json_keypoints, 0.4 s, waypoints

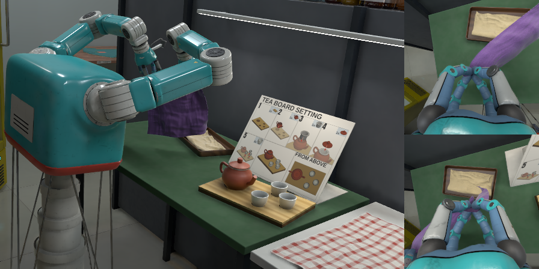R 518 -23 268, 50 9 -86, -70 -55 -46, 7, tips 0 -10 121, 9 0 120, 0 11 120, -8 0 119. L 429 132 270, 49 9 -86, 53 -82 22, 3, tips 0 8 121, 7 0 120, 0 -8 120, -10 0 120. Base. Camera -584 -1384 628, 62 73 -30, 78 -62 9
{"right": {"points": [458.3, -33.5, 372.2, 527.3, -15.7, 274.7, 508.2, -30.7, 262.2], "thumb": [0.0, -10.0, 120.7], "index": [8.7, 0.0, 120.1], "middle": [0.0, 10.7, 119.9], "ring": [-8.0, 0.0, 118.9]}, "left": {"points": [370.1, 121.6, 373.5, 435.4, 122.6, 272.2, 423.4, 141.2, 267.3], "thumb": [0.0, 7.8, 121.0], "index": [7.1, 0.0, 119.8], "middle": [0.0, -8.3, 120.5], "ring": [-9.9, 0.0, 119.5]}, "base": [0.0, 0.0, 0.000]}

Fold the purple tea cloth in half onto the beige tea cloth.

{"right": {"points": [485.6, -45.0, 361.0, 565.2, -39.3, 270.9, 550.2, -45.8, 259.4], "thumb": [0.0, 1.0, 114.4], "index": [-7.4, 0.0, 110.0], "middle": [0.0, -4.1, 111.6], "ring": [4.6, 0.0, 110.8]}, "left": {"points": [440.7, 126.0, 367.4, 515.7, 119.6, 273.4, 510.0, 138.4, 269.8], "thumb": [0.0, -3.8, 114.0], "index": [-7.2, 0.0, 110.7], "middle": [0.0, 8.7, 109.4], "ring": [5.1, 0.0, 110.5]}}
